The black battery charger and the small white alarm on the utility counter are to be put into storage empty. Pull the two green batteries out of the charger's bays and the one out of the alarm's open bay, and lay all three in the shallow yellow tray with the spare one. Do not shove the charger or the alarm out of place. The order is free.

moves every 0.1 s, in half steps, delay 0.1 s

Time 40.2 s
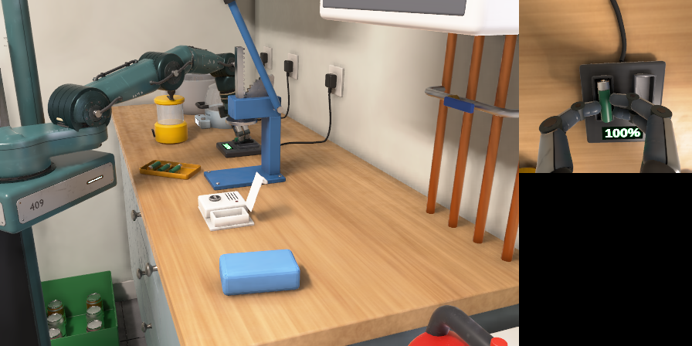C520 R488602608522597508533500406011t500488607i510511609m490515609e441544557

Ri500497499
hold
R495498496
R497496495
R497492495
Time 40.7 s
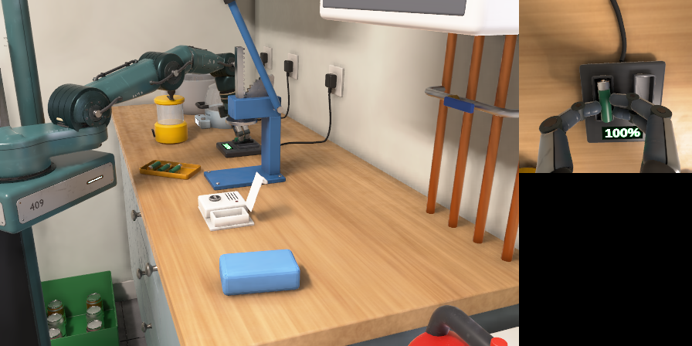C520 R488602608522597508533500406011t500488607i510511609m490515609e441544557

R497490495t500503499i500496498m500497499
R497486495m500496499
R497484495
Rt500504498i500495497m500497499
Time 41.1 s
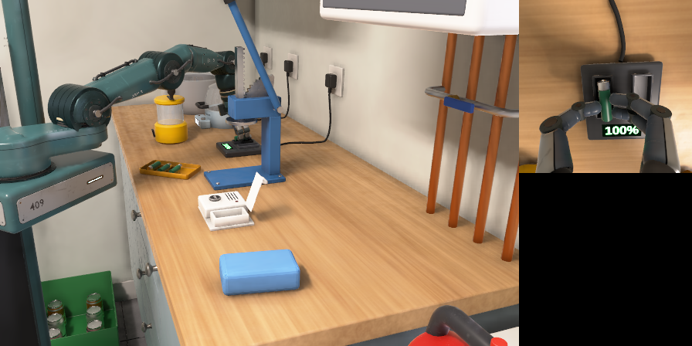C520 R488600608522597508533500406009t500488608i510511609m490513608e440544557

hold
Rt500505498i500494497
hold
Rm500497499
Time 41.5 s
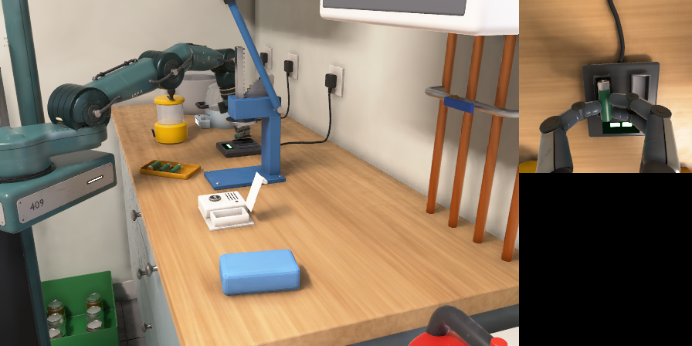C520 R488599608522597508533500406009t500488608i510511609m490512608e441544557

hold
R494492492
R491480489
R483470482503496501500
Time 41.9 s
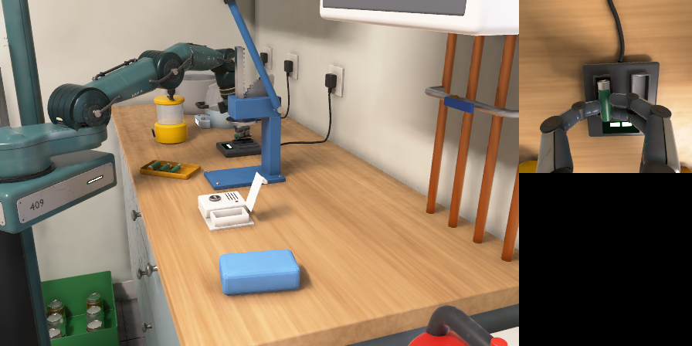C520 R488599608522597508533500406009t500488608i510511609m490512608e440543557

R471464471507490503500
R459464457511482505500t500506497
R447470446513476508500t500507496i500493496m500497498
R441476441516472509500i500492496m500497499
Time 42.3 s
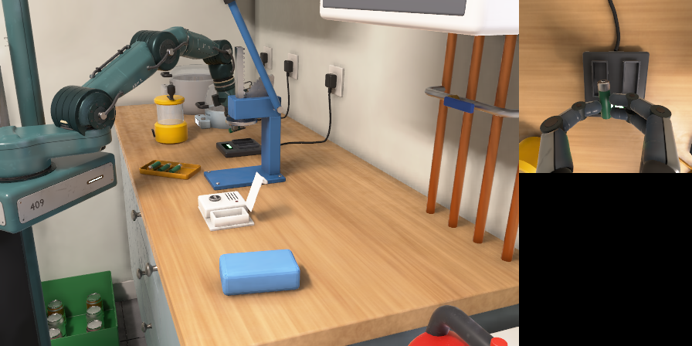C520 R481591602519597515542506409008t500488608i510511609m490511608e438524542

R438480440518468509500t500508495m500496498
R440482439517466510500i500491496
R442484438515466512500
R444490434513466508500
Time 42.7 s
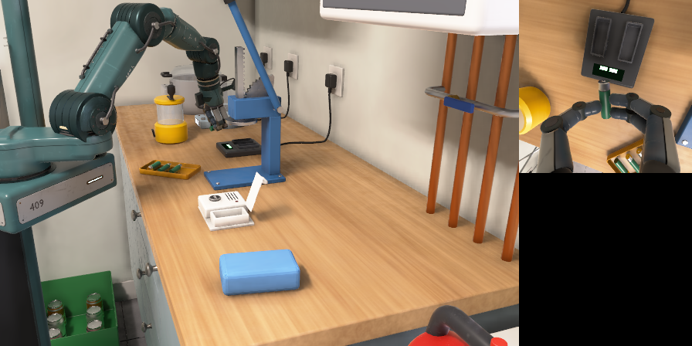C520 R468587589508595530561520423008t500488609i510511609m490511608e434513523

R448496426508464504500
R458504422498462501500
R466514421491464497500
R476524422486466493500e492496462
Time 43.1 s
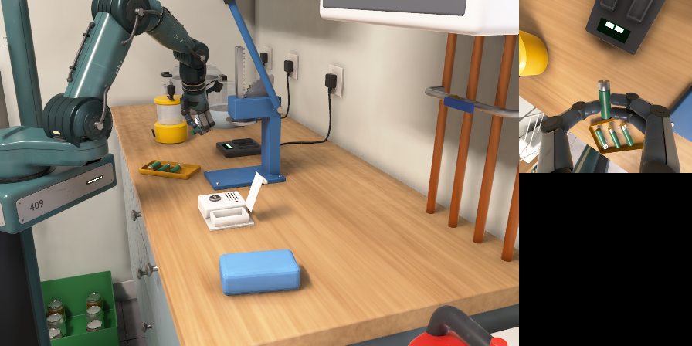C520 R458587574498594533578523442008t500488609i510511610m490511608e431508510

R486528425482470488500
R491528429481474486500t500507495i500492495m500497499
R492526438481476486500t500508495i500491495
R494522448483480490500
